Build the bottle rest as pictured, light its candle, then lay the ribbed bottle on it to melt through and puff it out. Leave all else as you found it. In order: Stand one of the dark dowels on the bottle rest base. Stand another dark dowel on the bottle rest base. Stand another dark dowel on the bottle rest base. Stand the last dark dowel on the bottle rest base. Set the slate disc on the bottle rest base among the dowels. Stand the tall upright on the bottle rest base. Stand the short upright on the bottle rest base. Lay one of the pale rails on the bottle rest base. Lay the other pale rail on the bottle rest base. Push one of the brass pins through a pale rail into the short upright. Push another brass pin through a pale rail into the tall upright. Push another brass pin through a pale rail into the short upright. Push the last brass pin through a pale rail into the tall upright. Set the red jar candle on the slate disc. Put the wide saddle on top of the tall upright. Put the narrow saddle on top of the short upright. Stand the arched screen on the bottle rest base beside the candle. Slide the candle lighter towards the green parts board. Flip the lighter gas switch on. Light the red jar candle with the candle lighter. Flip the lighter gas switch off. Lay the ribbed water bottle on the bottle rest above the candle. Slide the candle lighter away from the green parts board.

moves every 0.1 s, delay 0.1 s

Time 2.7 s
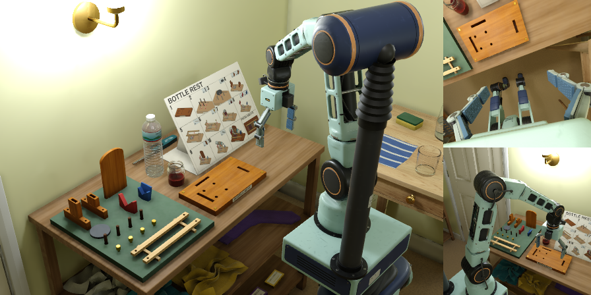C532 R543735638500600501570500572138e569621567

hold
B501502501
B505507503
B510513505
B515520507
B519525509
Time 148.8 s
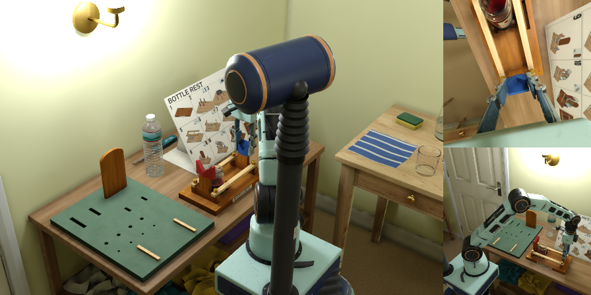C532 R520768675499600500422499563056e532657597

hold
R500495500
R500488500
R499476500
R498462499500501500500
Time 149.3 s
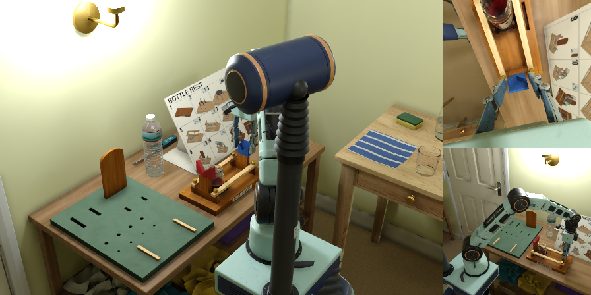C532 R520762675500600501422499563058e532655595

R492457494500504501500
R482461487499508501500
R472472480499512502540
R465486476499516502540
R462495474499518502540
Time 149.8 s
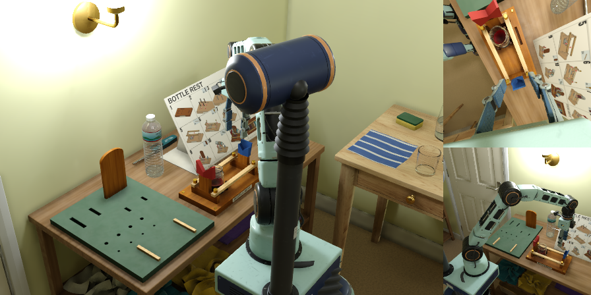C532 R509744666497600500435498576071e529647585

R460499473499518503540
R461500473500517503532
R461500473500517503500
R461500475499517503500
R460500478499518503500
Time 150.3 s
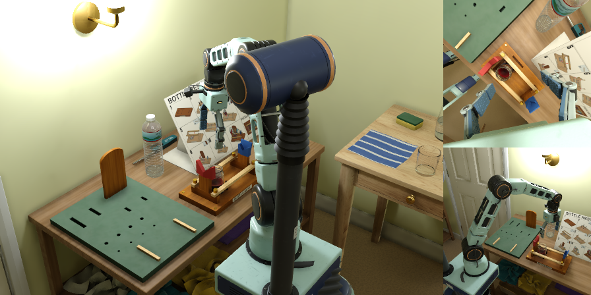C532 R486744652492600502464495593116e522642575

R459500480499518503500
R458500481499517503500
R458500485499517503500
R457500488499518503500
R456500490500518503500
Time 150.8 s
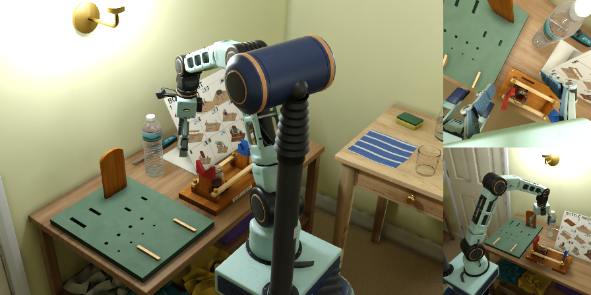C532 R463744642488599504498496600116e515641571

R455500492500517503500
R454500495500517503500
R454500497499518503500
R453500499499518503500
R452500499500518503500
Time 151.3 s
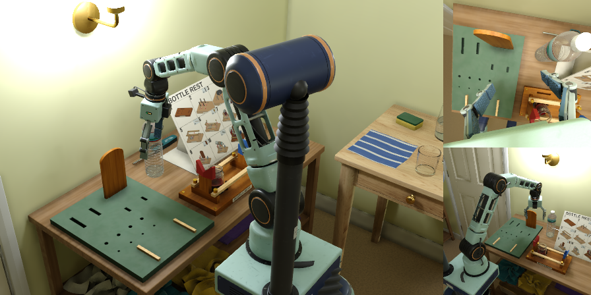C532 R437744640485599507532498595116e503646572

R452500499501517503500
R454500499500517503500
R457503500500516503500
R464507500500513503500
R476509499501509502500
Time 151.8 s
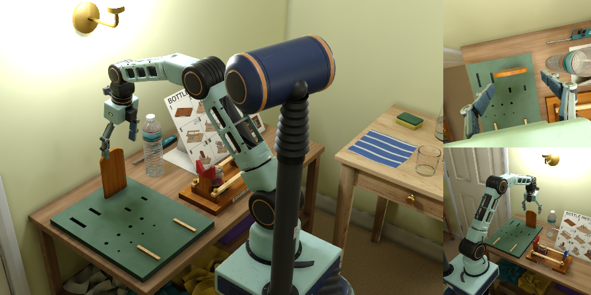C532 R413745639484598512559500581116e488655574

R489511500501504501500
R496509501500501501500
hold
hold
R501500499
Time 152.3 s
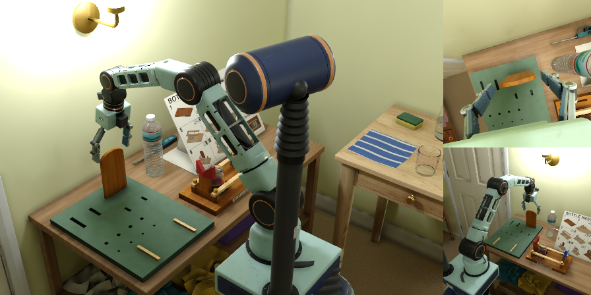C532 R410749639483598513562501578116e485657574

hold
R500500500
R500503500
R500509500
R500517500
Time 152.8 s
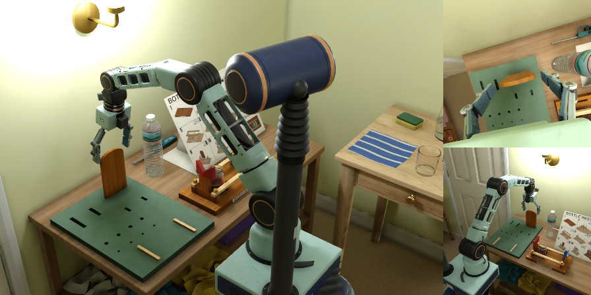C532 R410751639483598513562501578116e485658575

R500523500
R501523500
R501516500
R500508500
hold
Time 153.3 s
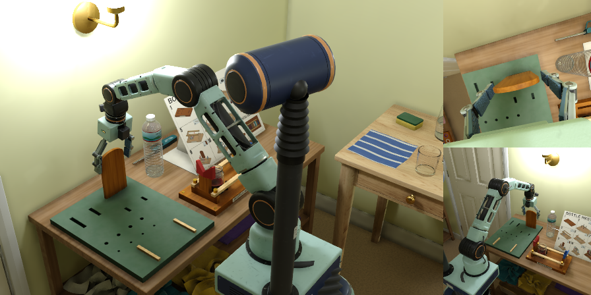C532 R410760639483598513562501578116e483660576

hold
R500500500501500500460
R500500500501500500460
R500500500500500500460
R500500500500500500460
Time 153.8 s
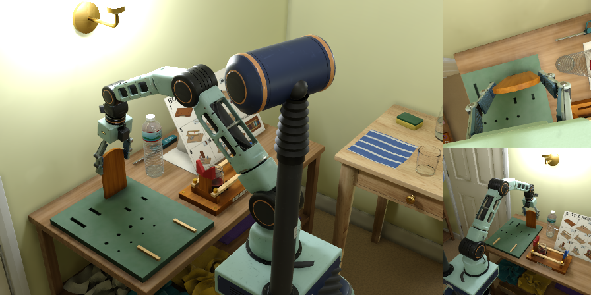C532 R410760639483598513562500578096e483660576

R500500500500500500460
R500500500500500500490
R500499500500500500490
R500493500500500500490
R501485500
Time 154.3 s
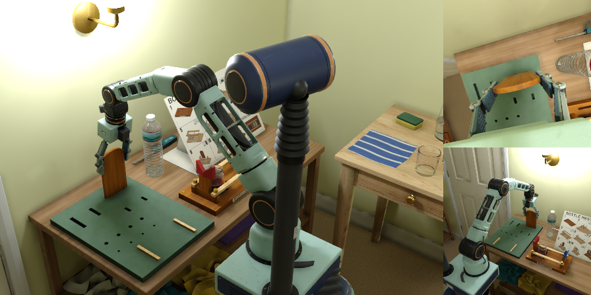C532 R410759639483598513562500578095e483660576

R506475502
R514470503
R527478506
R540489508
R546497510
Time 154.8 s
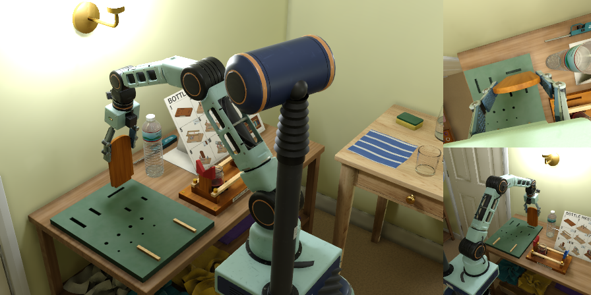C532 R421748642483598514562500578095e492652573

R549498511
R549500510
R550500510
R550500510
R549499511
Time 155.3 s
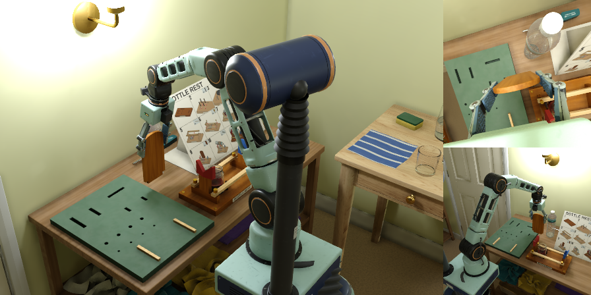C532 R449748647483598514562500578095e506644572

R549499511
R548500510
R548500510
R547500510
R538504508499500500500
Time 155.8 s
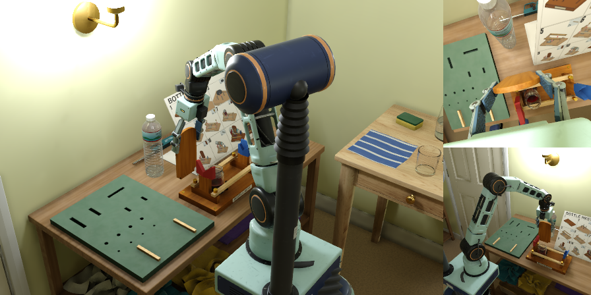C532 R476748653483598514562500578095e517641571

R527509506
R516512504
R506510501
R501506500
hold
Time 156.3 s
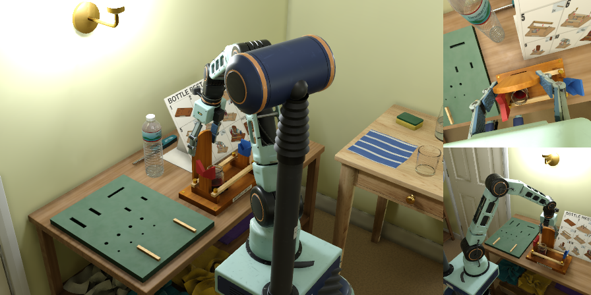C532 R484753655483598513562500578095e520641573

hold
hold
R500504499
R499508499501501500500
R499511500
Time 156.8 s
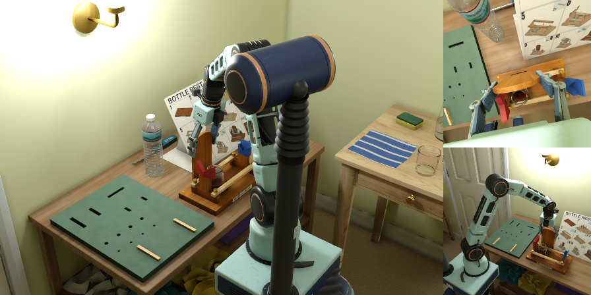C532 R484755655483598514563500578095e519642574

R500511500
R500510500
R500509500
hold
hold
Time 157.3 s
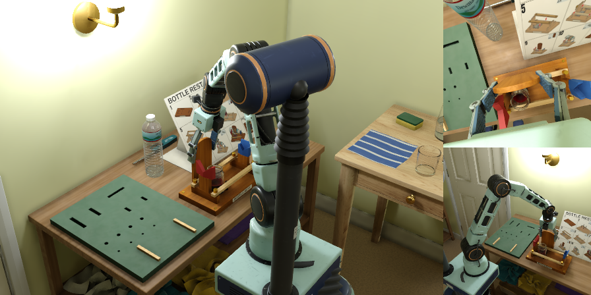C532 R483760655483598514563500578095e518643576

hold
R500500500500500499512
hold
hold
hold
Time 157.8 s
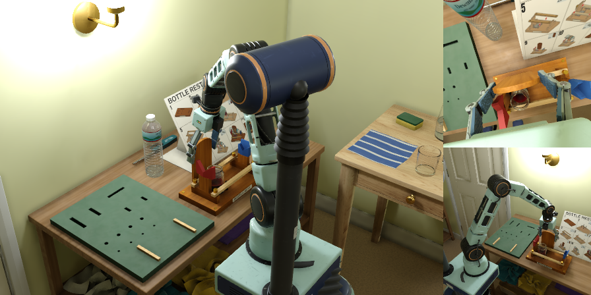C532 R484760655484598514563499578107e518643576

R500496500
R500488500
R499474500500501501500
R498460499501504501500
R493453498502509501500
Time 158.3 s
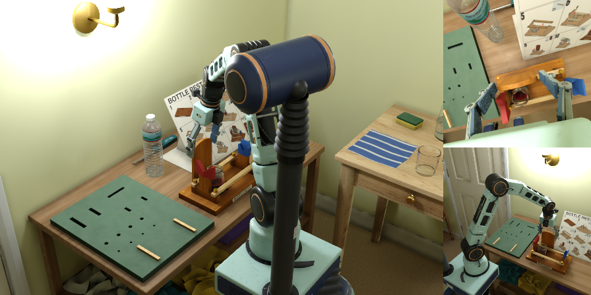C532 R483749655483597515565499576108e520640570

R486453496503514502500
R477459494503517503500
R466468492503518503500
R457481492503518503460
R452492492504518503460
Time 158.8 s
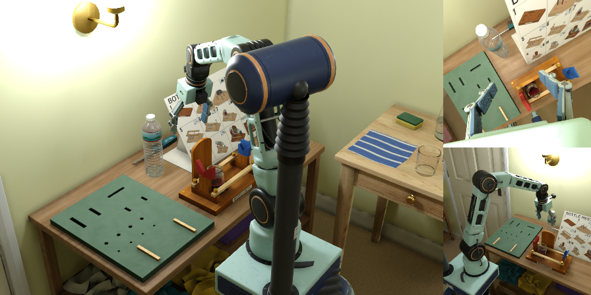C532 R468729651485595526585499553106e518636559

R451502492504518503460
R451509494504518503460
R451515496504519503460
R452519498504518503460
R455523500504518504467
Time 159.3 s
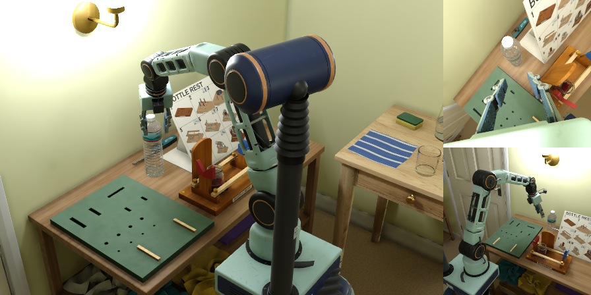C532 R441735648491593537598501520041e502641560

R457527503504518504500
R460530507504518503500
R462533511504518503500
R467535515504518504500
R473536520504518504500
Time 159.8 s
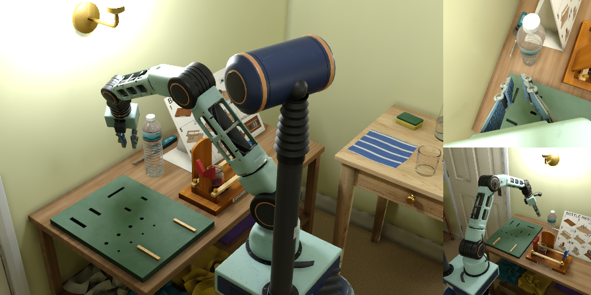C532 R419752653501590544599507485022e477658564

R479537526505518504500
R486538531505517504500
R494537535504517504500
R503534539504518504500
R508529539504517504500
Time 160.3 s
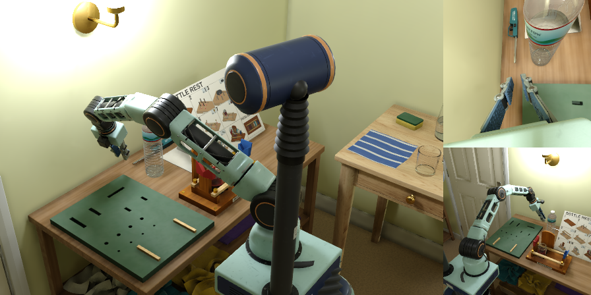C532 R413772670512587549587514454022e463686575

R511524536504515503500
R511518529503512502500
R508512520502508502500
R504505511501504501500
R502501504
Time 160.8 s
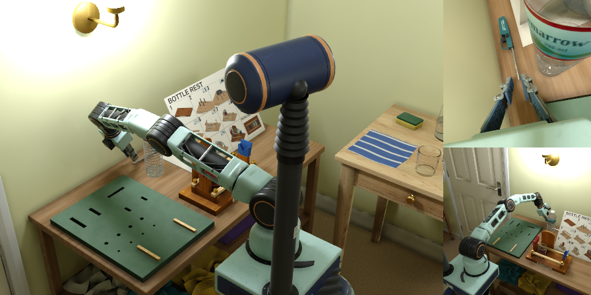C532 R418781684519585549576519438022e463704586

hold
hold
R501504502500500500495
R503509504500501500500
R504513506
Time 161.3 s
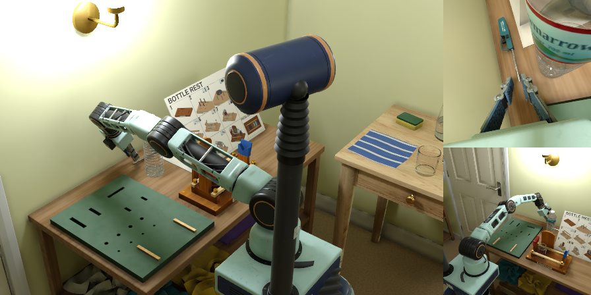C532 R418783685519585549575519437022e464706587

R503512507
R503511506
R502510505
R501508505
R501507504
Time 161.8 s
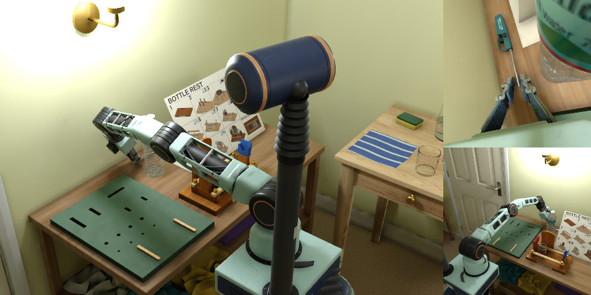C532 R420789688519585549575519437017e465712590

R501503502
hold
hold
hold
R500500500500500500483
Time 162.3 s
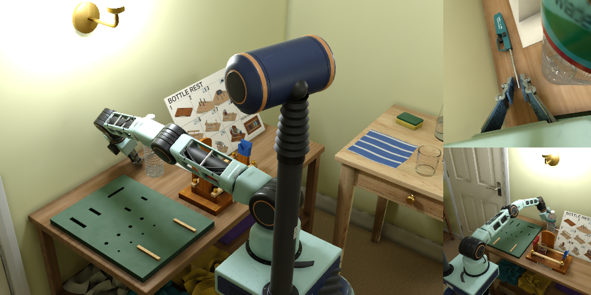C532 R420790688519585549575519437017e465713591

hold
hold
hold
hold
hold
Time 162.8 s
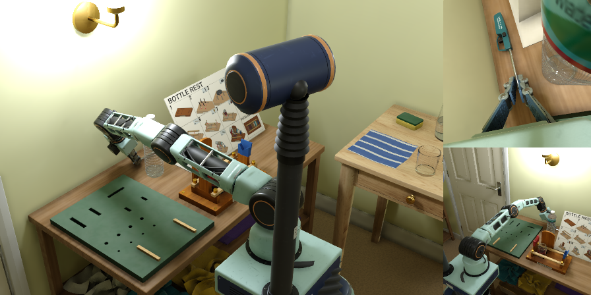C532 R420790688519585549575519437007e465713591

hold
hold
R495499494499500501500
R489499486498500502500
R481499477496499503500
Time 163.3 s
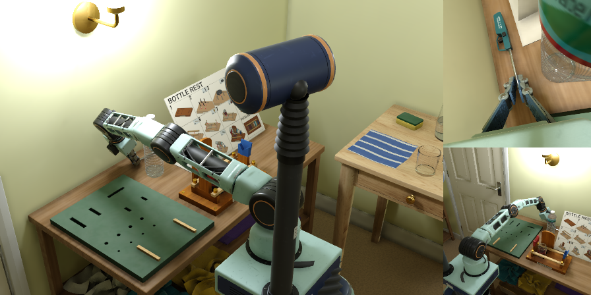C532 R418789685518586548575520437007e464711589

R477499471494498504500
R474499467494498505500
R474500466494498505500
R473500465493498505500
R474500467493498505500
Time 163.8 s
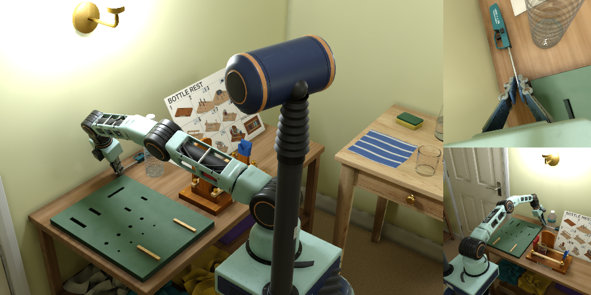C532 R404789668509592539576519438007e461705583

R474501466494498505500
R474501467494498505500
R473500467494498505500
R474500467494498505500
R474500467494498505500
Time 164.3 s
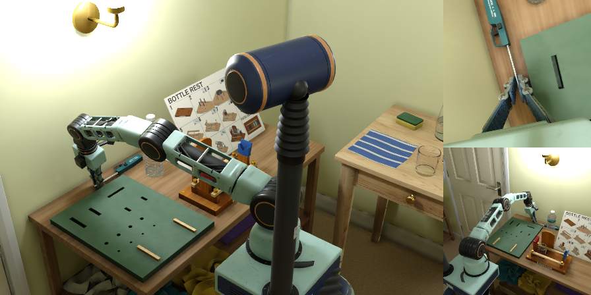C532 R389789649498596529576520438007e458702577

R474501467493498505500
R475501468493498505500
R478501473495499504500
R484501480496499503500
R490502488497499502500
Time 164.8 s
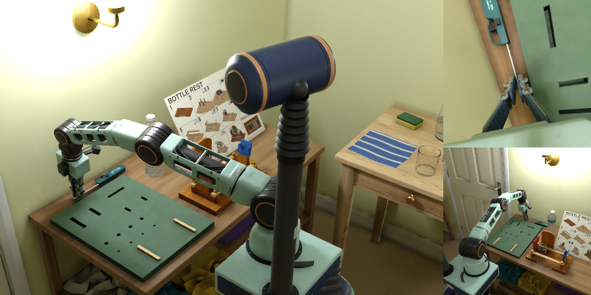C532 R377790634491598519576519439007e456704574

R496501494
R499500498
hold
R500500501
hold
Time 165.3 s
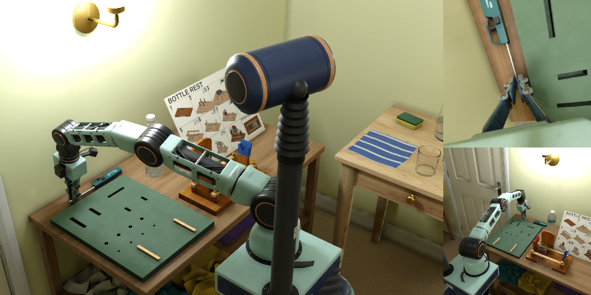C532 R375790632489598517577519439007e456704574

R500500500500500500512
hold
R500500500
hold
R500499500
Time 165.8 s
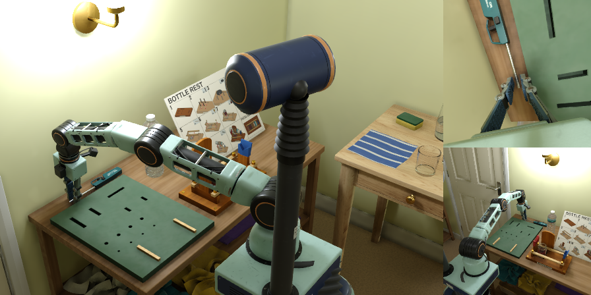C532 R375790632489598517577519439019e456704574

R500493500
R500485500500499500500
R501480501502494499500
R501479501503488497539
R501480502503485497500
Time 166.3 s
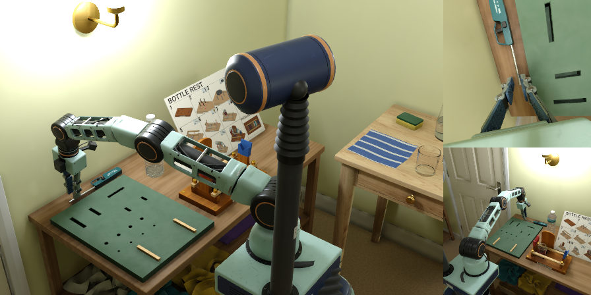C532 R376782632490598519582519446021e457699573

R502481504503483497500
R504481505504483497500
R505482506504483496500
R506483507504483496500
R507485510504483496500
